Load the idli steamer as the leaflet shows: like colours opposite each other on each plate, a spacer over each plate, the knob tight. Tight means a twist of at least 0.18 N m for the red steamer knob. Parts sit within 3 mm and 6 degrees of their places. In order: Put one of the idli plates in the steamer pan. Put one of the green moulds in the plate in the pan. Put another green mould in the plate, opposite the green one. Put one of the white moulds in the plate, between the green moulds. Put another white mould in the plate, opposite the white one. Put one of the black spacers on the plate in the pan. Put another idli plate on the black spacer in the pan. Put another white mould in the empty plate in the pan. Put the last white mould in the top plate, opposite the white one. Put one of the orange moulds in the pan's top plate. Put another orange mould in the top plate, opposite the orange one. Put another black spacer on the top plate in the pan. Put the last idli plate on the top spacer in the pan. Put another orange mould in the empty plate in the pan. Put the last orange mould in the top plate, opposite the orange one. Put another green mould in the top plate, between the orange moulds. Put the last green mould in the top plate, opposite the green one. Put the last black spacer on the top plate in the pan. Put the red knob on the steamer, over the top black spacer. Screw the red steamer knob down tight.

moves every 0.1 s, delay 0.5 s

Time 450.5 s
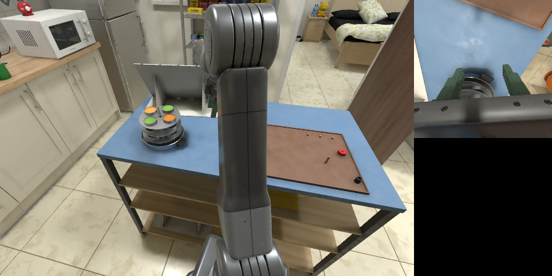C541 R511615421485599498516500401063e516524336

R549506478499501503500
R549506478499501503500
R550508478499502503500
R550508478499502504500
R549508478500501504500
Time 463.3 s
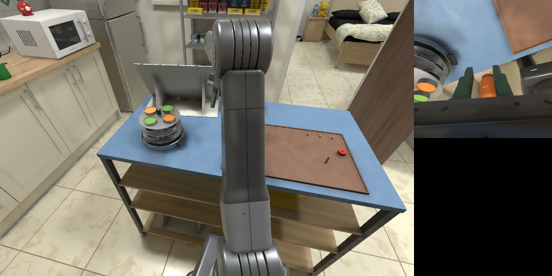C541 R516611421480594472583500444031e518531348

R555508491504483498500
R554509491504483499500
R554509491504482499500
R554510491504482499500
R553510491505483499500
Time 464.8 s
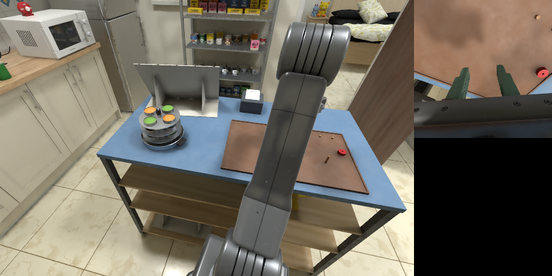C541 R603626407504599488592501538044e549532344

R548518492503484502500
R544519493503485502500
R532519495503487501500
R518516496502491501500
R507508498
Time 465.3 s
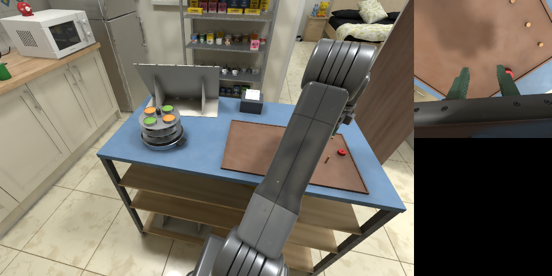C541 R631634402503600496575501566044e565540346

R501502499500499500500
hold
hold
hold
hold
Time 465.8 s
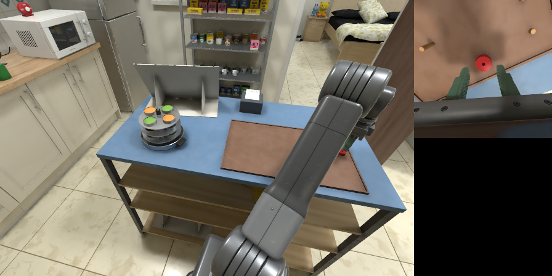C541 R648644399499600500559500581044e579550347

R498499500
R497499501
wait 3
R498505499
R498511499
R499515500
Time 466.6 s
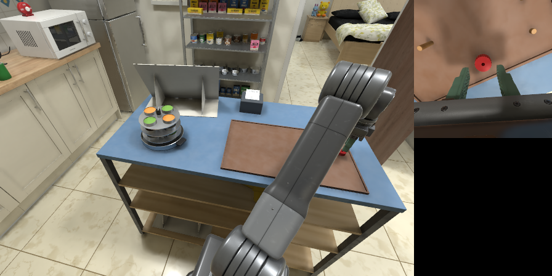C541 R648644400500600500558500581044e579551348

R499515500
R499513499
R499510499
hold
R499501500
R499499500500500499460
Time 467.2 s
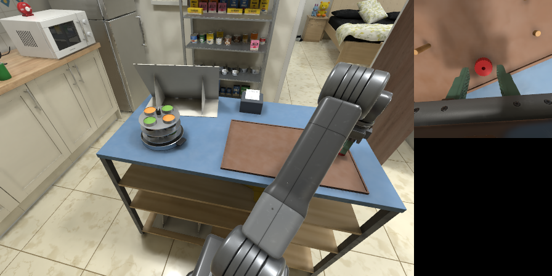C541 R648648400500600500558500581044e580552349

R499499499500500499460
R498499499500500500460
R499499499500500500465
hold
hold
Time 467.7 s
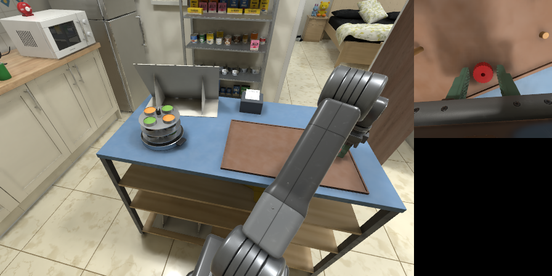C541 R648653400500600500558500581044e581554350

R498497500
R497488500500498500500
R494478500500496500500
R480470502500491500500
R465468505500486500500
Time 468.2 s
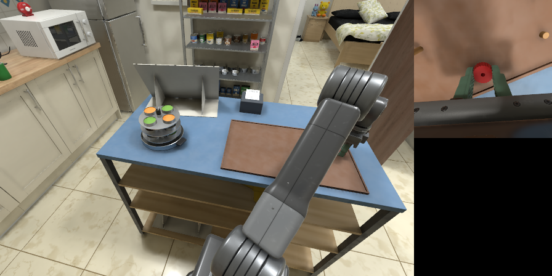C541 R648653400500600500558500581028e581554350

R455470506500483500500
R451475507500482500500
R449479507500482500500
R448481507500483501500
R447483507500483501500
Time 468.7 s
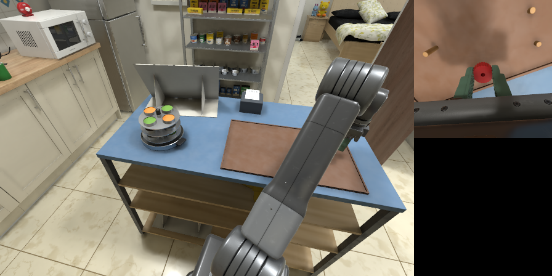C541 R640642401500600500547500588028e573546347

R447485508500483500500
R447486508500482500500
R447486508500482501500
R447487507500483501500
R447488507500483500500
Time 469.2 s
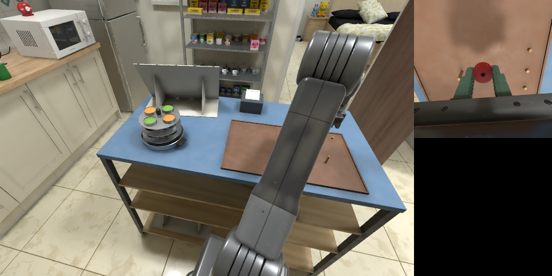C541 R616632405500600500519500598028e560536343

R447488507500483500500
R446488508500483500500
R446489508500483501500
R447490507500482501500
R447490507500482501500
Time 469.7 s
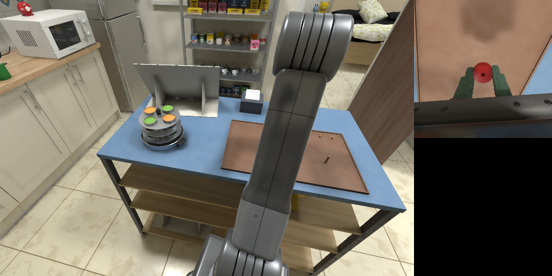C541 R585624410500600500483500599028e541526337

R447490507500483500500
R447491508500483500500
R447491508500483501500
R446491507500483501500
R446492506500483501500
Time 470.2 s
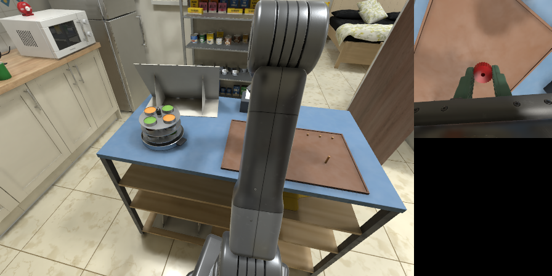C541 R556618415500600500452500588028e529523334

R447492507500483500500
R447493507500482500500
R447493508501482501500
R447493507500483501500
R447493507500483501500
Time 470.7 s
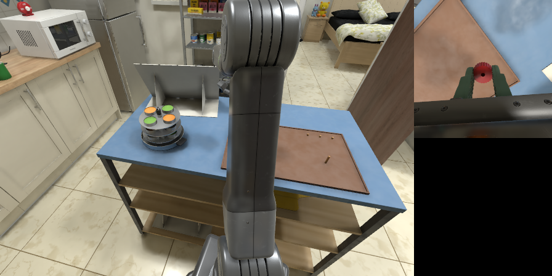C541 R530614419500600500429500570028e521522333

R447494507500483501500
R447495507500483500500
R447495507500483500500
R447496507500482501500
R447496507500482501500
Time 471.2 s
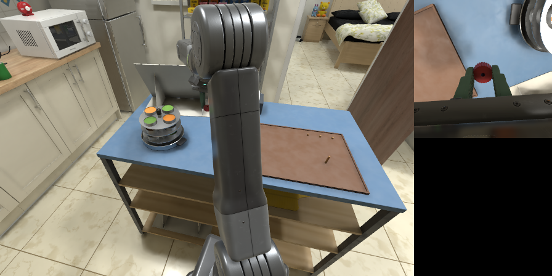C541 R501611424501600500410501543028e510524335

R447498507501483501500
R450500507501484501500
R462503505500487500500
R475504503500491500500
R489503501
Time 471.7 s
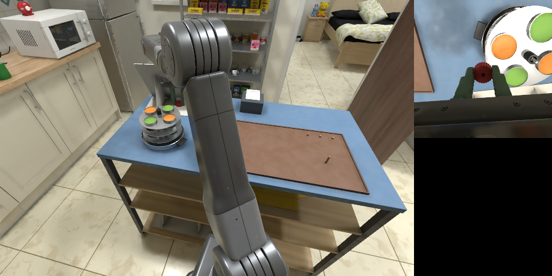C541 R469608429501600499400501508028e495532342

R497500499
hold
hold
hold
hold
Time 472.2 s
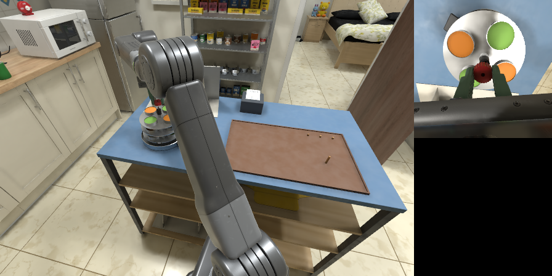C541 R451610432501600500401501488028e486539346

R502499499
R503500498
hold
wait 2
R501502499
R501505499
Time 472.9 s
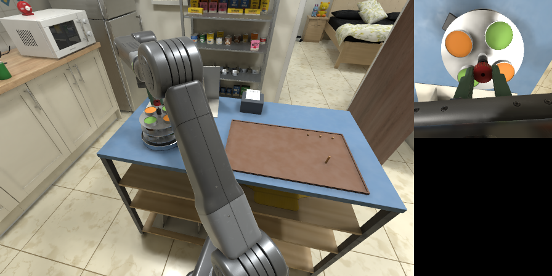C541 R451610432500600500401500488028e486538346

R501506499
R500506499
R500507499
R501509499500502500500
R501503499500513500500
R501500499500526500500
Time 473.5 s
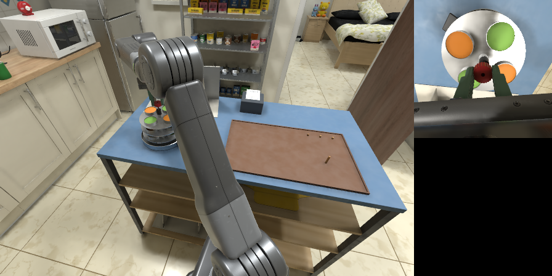C541 R452612432500600500401500488028e486539346

R501500499500540500500
R501500499500549500500
R501500499500553500500
R501500499500553500500
R501500499500553500500
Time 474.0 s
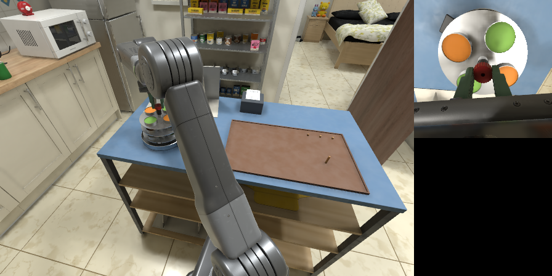C541 R451615432500600500400500501028e486539347

R501500499500554500500
R501500499500554500500
R501500499500554500500
R501500499500554500500
R501500499500553500500
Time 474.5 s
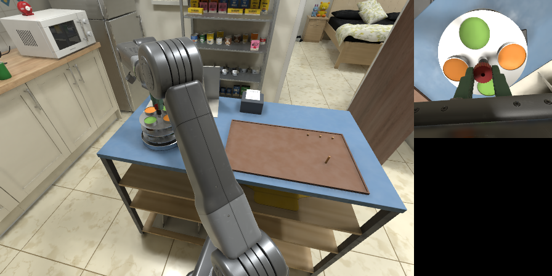C541 R451615431500600500440500580028e486539347

R501501499500553500500
R501501499500554500500
R501501499500554500500
R501501499500553500500
R501501499500553500500
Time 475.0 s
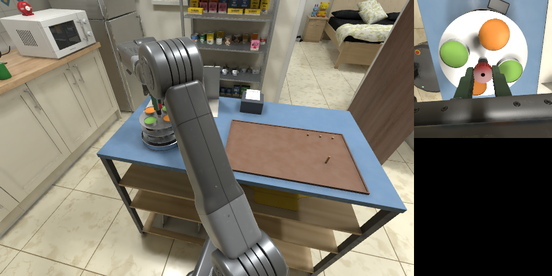C541 R451615431500600500525500597028e486539347

R501501499500554500500
R501501499500554500500
R501501499500554500500
R501501499500554500500
R501501499500553500500
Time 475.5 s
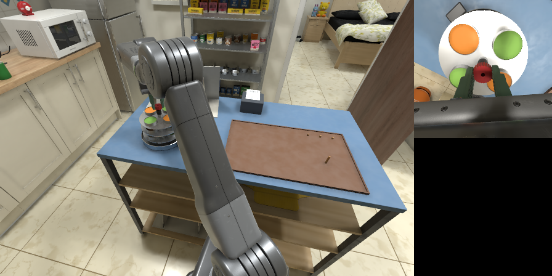C541 R451615431500600500594500533028e486539347

R501501499500553500500
R501501499500554500500
R501501499500554500500
R501501499500554500500
R501501499500554500500
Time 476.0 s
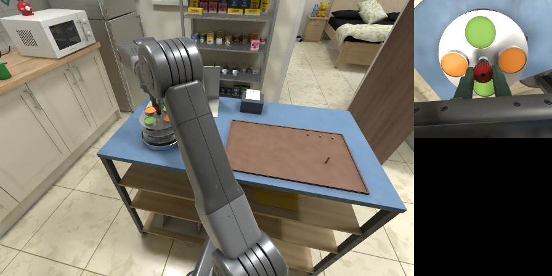C541 R451615431500600500579500438028e486539347

R501501499500552500500
R501501499500544500500
R501501499500535500500
R501501499500520500500
R501501499500507500500
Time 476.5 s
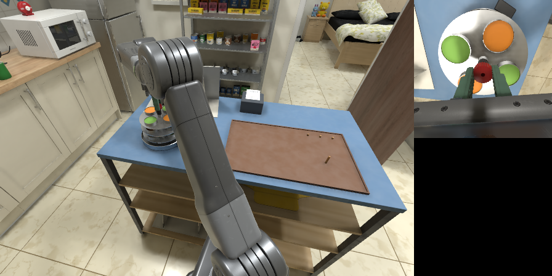C541 R451615431500600500482500402028e486539347

hold
hold
R501501499500500500513
hold
hold
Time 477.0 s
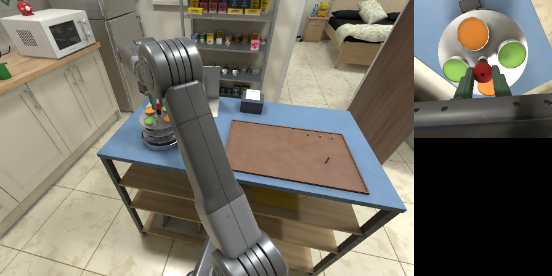C541 R451615431500600500429500429028e486539347

hold
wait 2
R501498499500493500500
R501498499500480500500
R500499499500465500500
R500499499500453500500
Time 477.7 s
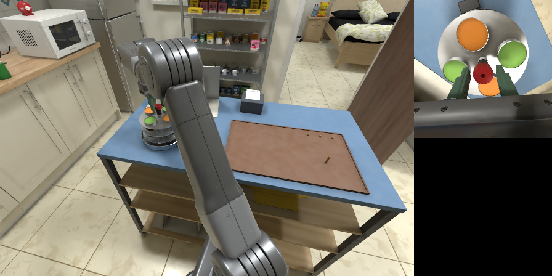C541 R451616431500600500428500430041e485539347

R500499499500446500500
R501499499500445500500
R501499498500445500500
R501499498500444500500
R501499499500444500500
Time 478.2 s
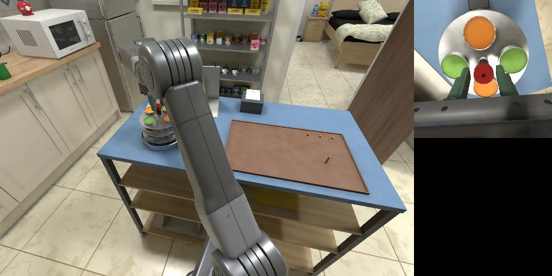C541 R452615431500600500451500413041e485539347

R501499499500444500500
R500499499500444500500
R500499499500445500500
R501499499499445500500
R501499499499444500500
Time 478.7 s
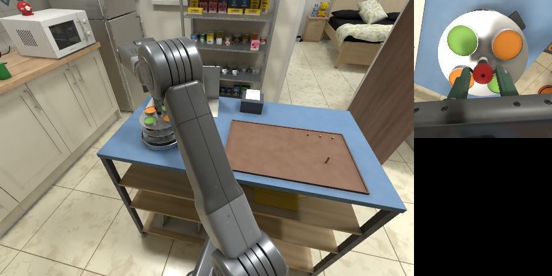C541 R452615431500600500549500413041e485539347

R501499499500444500500
R500499498500444500500
R500499498500445500500
R500499499500445500500
R501499499500444500500
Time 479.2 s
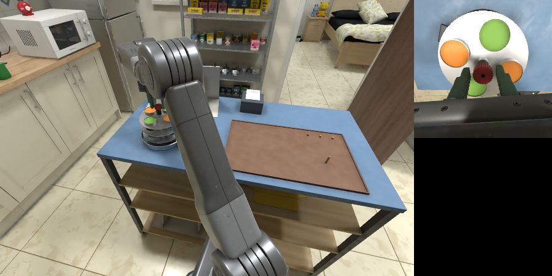C541 R452615432500600500600500508041e486539347

R501499499500444500500
R501499499500444500500
R501499499500445500500
R501499499500445500500
R500499499500444501500
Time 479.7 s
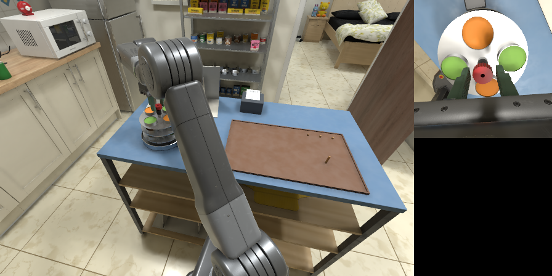C541 R451615431500600500552500585041e485539347

R500499498500444501500
R501499498501444500500
R501499499501449500500
R500499499500458500500
R501499499500472500500
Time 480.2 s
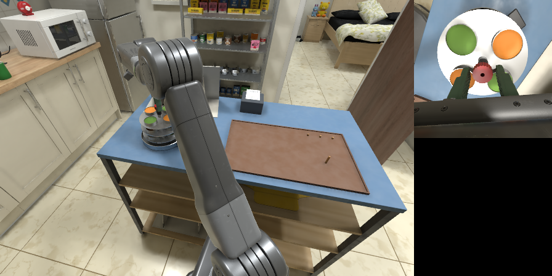C541 R452615432500600500453500588041e485539347

R501499499500488500500
hold
R500499499500500500500
R500499499500500500482
hold
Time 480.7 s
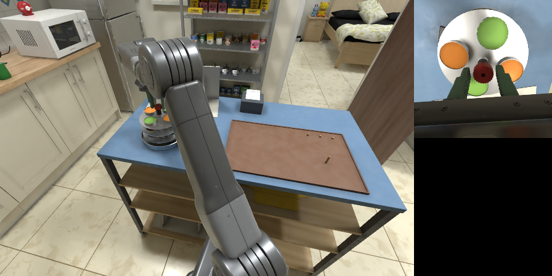C541 R452615432500600500401500512041e486539347

hold
hold
hold
hold
R501499498500507500500
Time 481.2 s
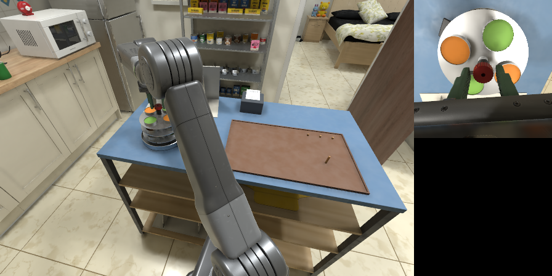C541 R451615432500600500400500501041e485539347

R501499498500521500500
R501499498500535500500
R501499498500547500500
R501499498500554500500
R501499498501555500500
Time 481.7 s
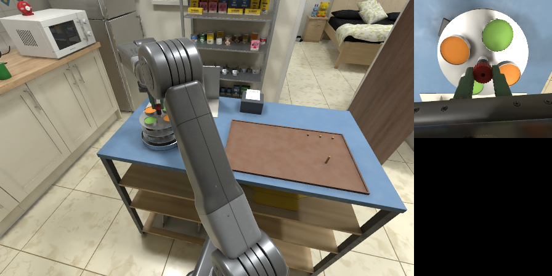C541 R451615432500600500400500505028e486539347

R500499499501555500500
R500499499500556500500
R500499499500556500500
R500499499501556500500
R500499499501556500500
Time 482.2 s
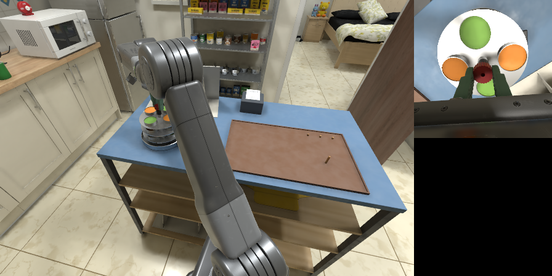C541 R452616431500600500439500579028e486539347

R500499500500556500500
R500499500500555500500
R500499500501555500500
R500499500500556500500
R501499500500556500500
